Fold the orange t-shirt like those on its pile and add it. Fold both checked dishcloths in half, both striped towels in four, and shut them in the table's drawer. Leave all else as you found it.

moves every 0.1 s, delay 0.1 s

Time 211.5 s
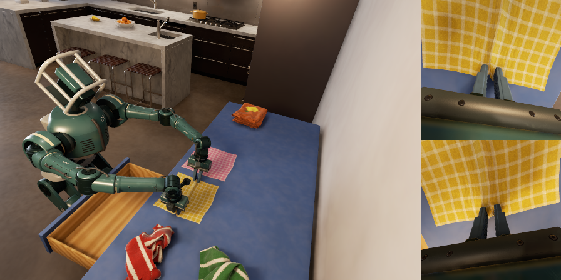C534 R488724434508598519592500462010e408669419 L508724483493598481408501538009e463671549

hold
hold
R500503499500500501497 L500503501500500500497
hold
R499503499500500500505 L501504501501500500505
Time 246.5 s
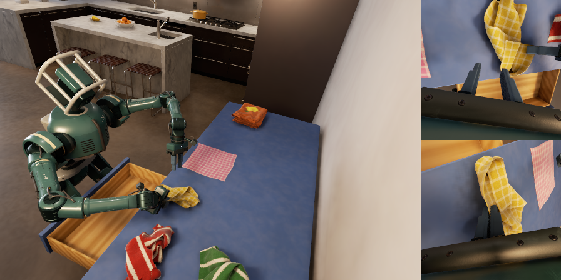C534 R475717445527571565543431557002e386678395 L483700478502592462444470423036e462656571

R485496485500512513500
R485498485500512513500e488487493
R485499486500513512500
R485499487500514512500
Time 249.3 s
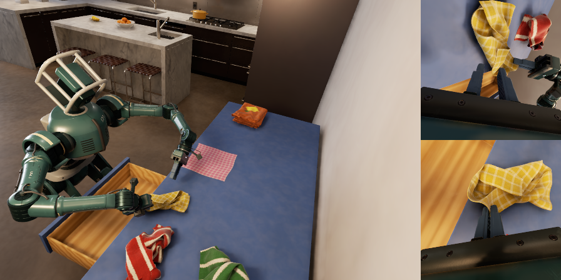C534 R457715431522582553591463520002e370668387 L479706467471565429476424440026e464676574

L500501500
hold
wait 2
L499501497
L499503495
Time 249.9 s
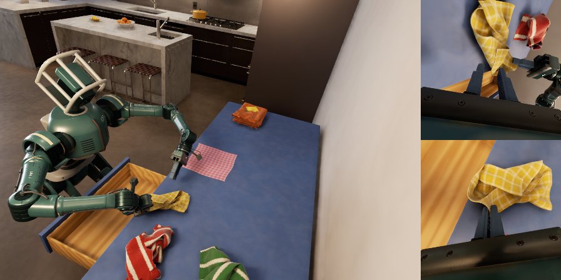C534 R457715431522582553591463520002e370668387 L479707466471564429476423441026e464677574

L498505492499500501500
L498506491498500501503
L498507489498500501500
L497508488498500501500
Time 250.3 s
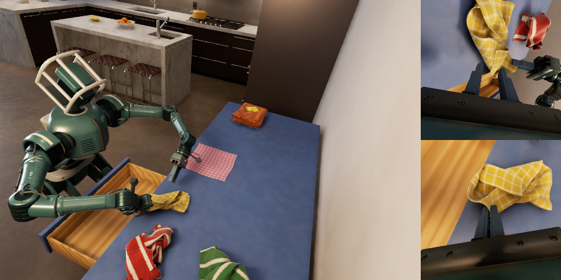C534 R457715431522582553591463520002e370668387 L478709463470563428476422442029e464678572

L497508487497500500500
L497507487497500500503
L496508486498500501500
L496508486498500501500
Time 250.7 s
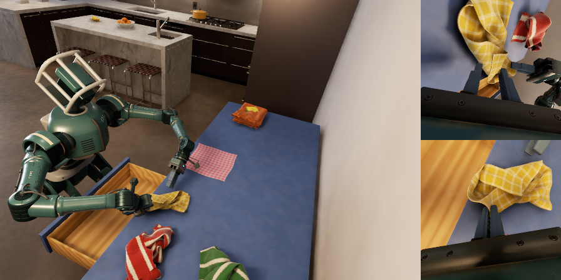C534 R457715431522582553591463520002e370668387 L476712457469560426477420445032e464681568

L496509487498500501500
L496509488
L496508487
L495507487
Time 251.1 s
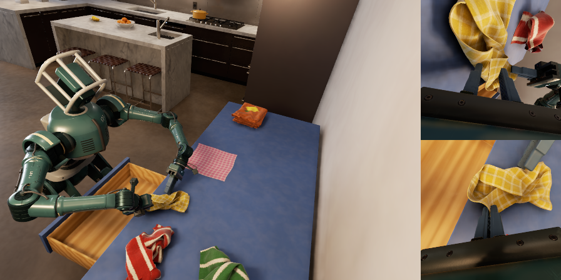C534 R457715431522582553591463520002e370668387 L474716451469558424478418447032e464685563

L494504487
L495502487
L496501488
L496500489
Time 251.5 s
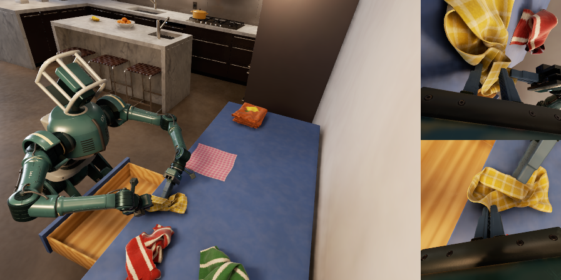C534 R457715431522582553591463520002e370668387 L472718445469558425478418447032e464685558

L497499491
L498500493
hold
L499500499
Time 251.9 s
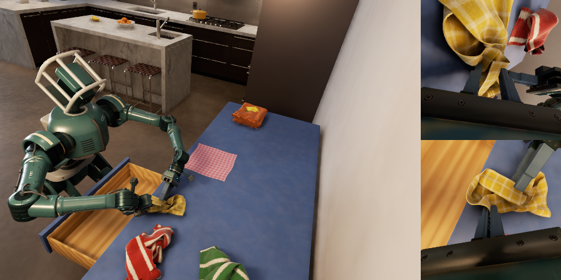C534 R457715431522582553591463520002e370668387 L470718442469558425478418447032e463685555

hold
hold
L500499497
L499498494499500500497
L499498493
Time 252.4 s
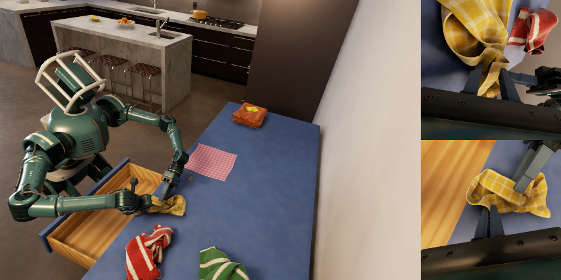C534 R457715431522582553591463520002e370668387 L470718441469558424478418447032e463685554

L499499494500500500496
L499499493
L499499493
L499499496
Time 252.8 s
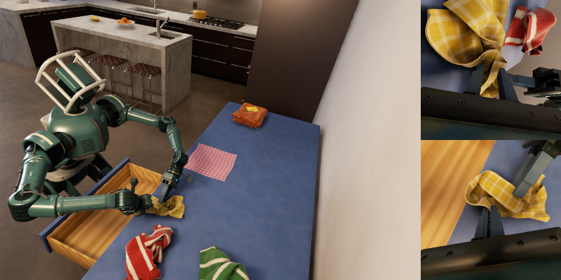C534 R457715431522582553591463520002e370668387 L469717438468557424478418447026e463685551

hold
hold
L500500500500500500493
hold
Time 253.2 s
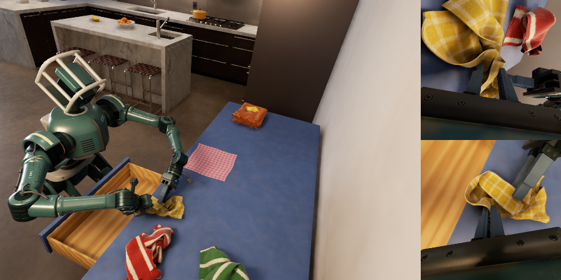C534 R457715431522582553591463520002e370668387 L469717437469557424478418447026e462685550

hold
hold
L500500500500500500494
hold
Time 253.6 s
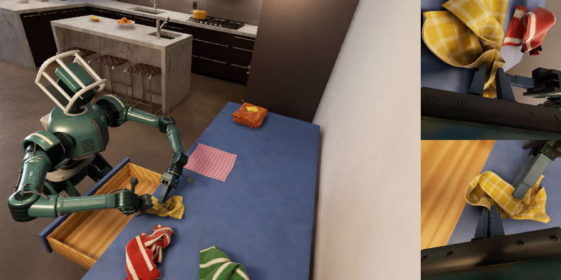C534 R457715431522582553591463520002e370668387 L469717437468557424478418447015e462685550

L500500500500500500495
hold
hold
hold
L500500500500500500495
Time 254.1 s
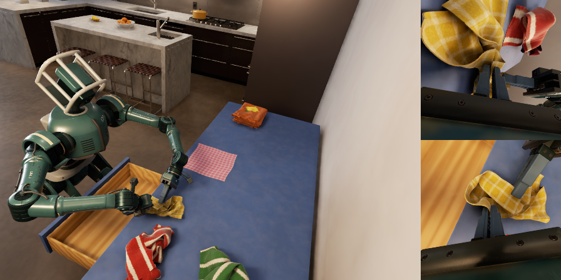C534 R457715431522582553591463520002e370668387 L469717437468557424478418447006e462685550

hold
hold
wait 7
R500500499499502501500 L502498503503498501500
R500499499498503502500 L503495506507495502500
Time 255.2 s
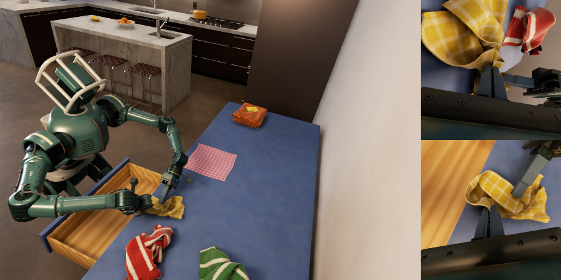C534 R457715431522582553591463520002e370668387 L469717437468557424478418447002e462685550

R501497500498503503500 L503494508508494503500
R501496500498503503500 L503494509508495503500
R501495499498504503500 L503494510508495503500
R501495499498503503500 L503493510508495503500
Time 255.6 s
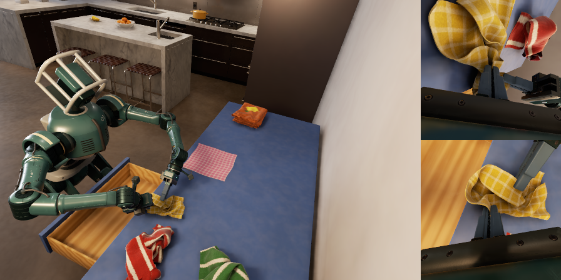C534 R457714430521584550593467516002e371666388 L471714441472564429486424437002e463679551

R501494500498503503500 L504492510508495503500
R501493500499503503500 L504492510509495503500e499480500
R501493500499503503500 L503491511509495503500
R501493500498503502500 L503490511508495503500
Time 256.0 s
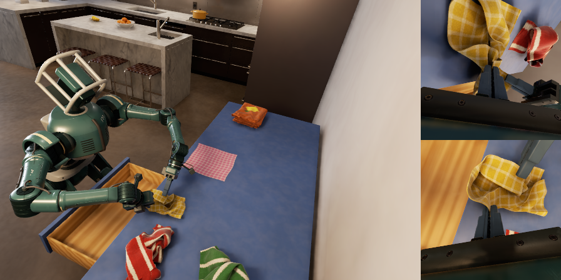C534 R458712430519586547595472512002e373664389 L472711445475572435494432427002e463671552

R501492500498504502500 L504490512508495503500
R501491500498504503500 L504490513508494503500
R502491500497505504500e505488505 L505490514509491503500
R502491501496506505500 L506490515510488503500
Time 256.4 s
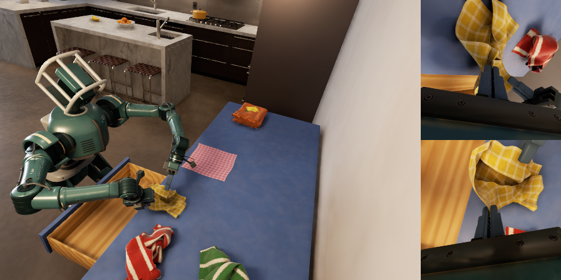C534 R458708430518588543597476508002e374661390 L474707450477578443503442419002e463665553

R502490501495507505500 L506489517510487504500
R503488501495507504500 L507488519510486504500
R503486502495507504500 L508487520510486503500
R503486503495507505500 L507486520511487503500
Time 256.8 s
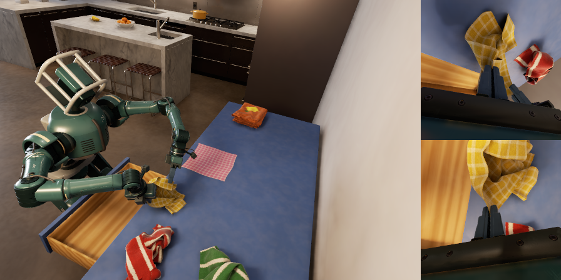C534 R459703430516592536599483499002e376656393 L477702458483586451522455414002e462657555

R504484503496507505500 L507486521511487504500
R504484503496507505500 L506485520510487504500
R503483503495507504500 L506485520510486503500
R503482502495507504500 L505484518510486503500
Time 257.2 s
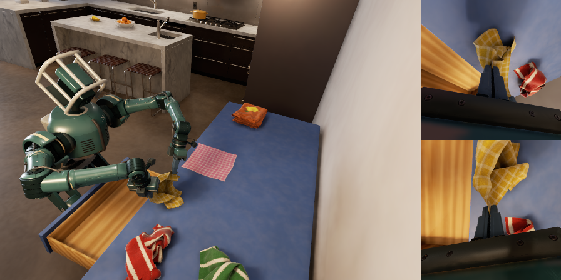C534 R461697432512595528599490489002e381650397 L480696467487592462542471414002e459649557

R502482502495507505500 L503483516511487503500
R502482502495507504500 L502483513510487503500
R503481502495506501500 L502482511507487500500
R503480501495505498500e499484509 L502481509504488497500
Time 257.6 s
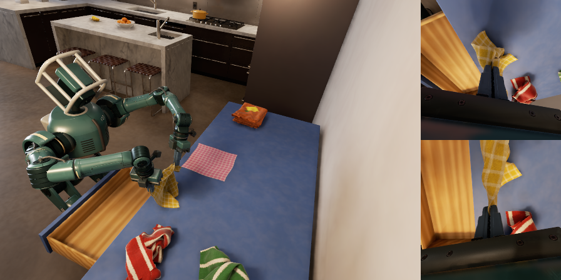C534 R462689433509598519598496479002e384644402 L482688474490596475560485421002e457643556

R502479501495504497500 L501479508502488495500
R502478501495504496500 L502478508502488494500
R502478501494504496500 L502478508503488495500
R502477501494504497500 L501477508503488495500
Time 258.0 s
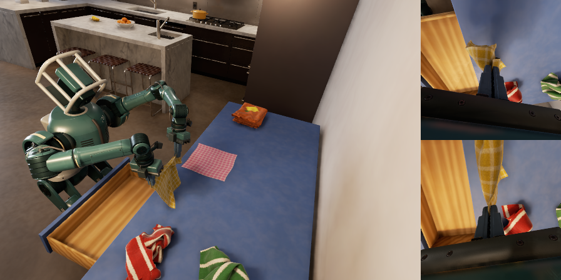C534 R463679433514598511596490473002e384638405 L483679477501598478573484433002e453636558

R502476501494505497500 L501475507502488495500
R501475501495505496500 L500474507502488495500
R501474500495504496500 L500474506503488495500
R501473500494504497500 L500473505503489494500
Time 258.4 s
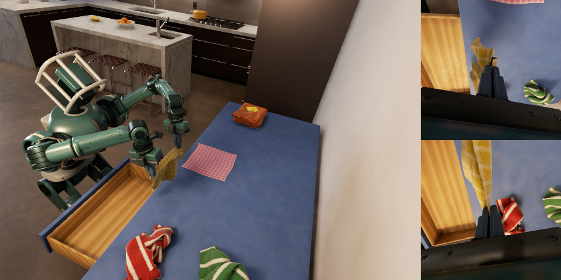C534 R463669434519598501593482467002e383632409 L484668481512598483583480447002e448629558

R500473501494504497500 L500472505502489494500
R500474500494504497500 L500473505502489495500
R500484499496503498500 L499484503502493497500
R500495499 L500495502501497499500
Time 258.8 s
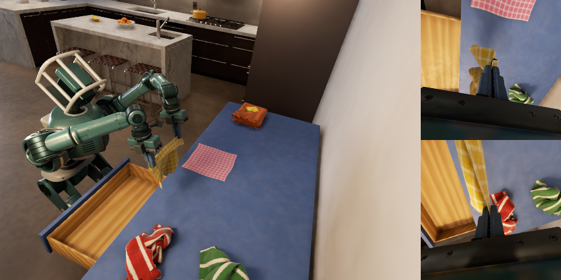C534 R464657434523597491590475464002e383627414 L483656483523597489589475461002e443622556

hold
L501501501
hold
hold
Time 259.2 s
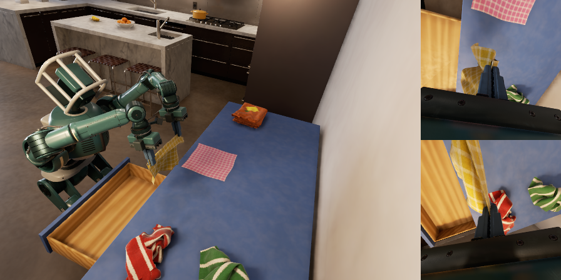C534 R464655434524597490589474463002e383626415 L483655483524597490589474464002e442622555

hold
hold
hold
hold
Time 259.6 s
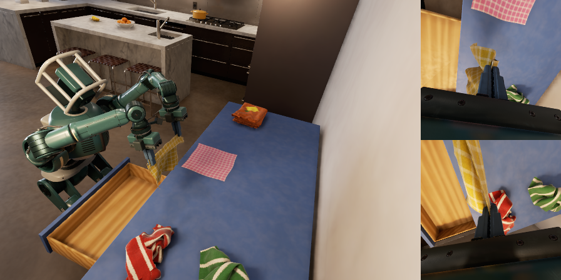C534 R464655434524597490589474463002e383626415 L483655483524597490589474464002e442622555

hold
hold
hold
hold
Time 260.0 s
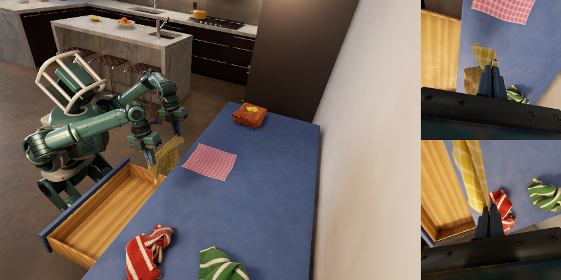C534 R464655434524597490589474463002e383626415 L483655483524597490589474463002e442622555

hold
hold
hold
hold
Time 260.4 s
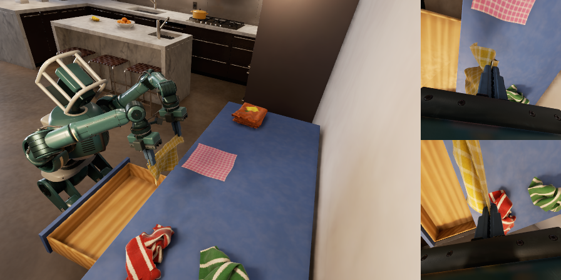C534 R464655434524597490589474463002e383626415 L483655483524597490589474463002e442622555

hold
hold
hold
hold
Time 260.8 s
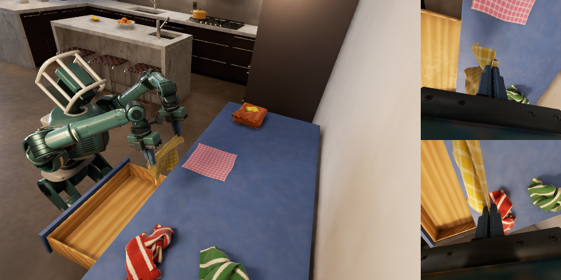C534 R464655434524597490589474463002e383626415 L483655483524597490589474463002e442622555

hold
hold
hold
hold
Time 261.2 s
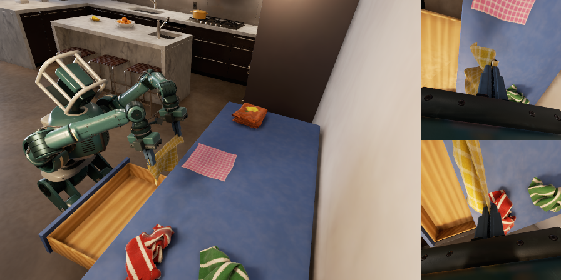C534 R464655434524597490589474463002e383626415 L483655483524597490589474463002e442622555

hold
hold
hold
hold
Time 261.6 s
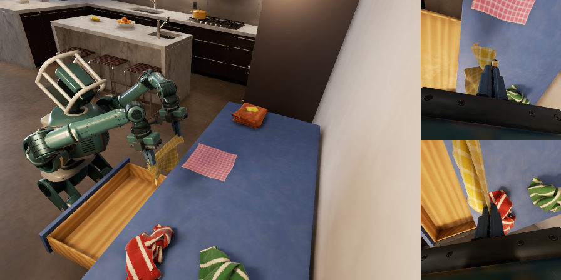C534 R464655434524597490589474463002e383626415 L483655483524597490589474463002e442622555

hold
hold
hold
hold
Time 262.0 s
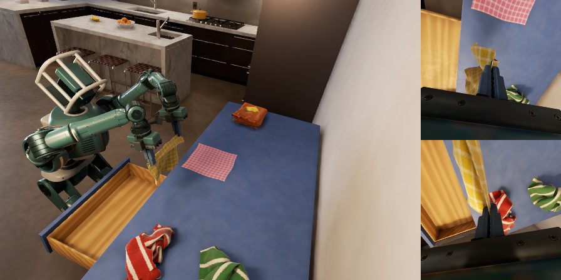C534 R464655434524597490589474463002e383626415 L483655483524597490589474463002e442622555

hold
hold
hold
hold
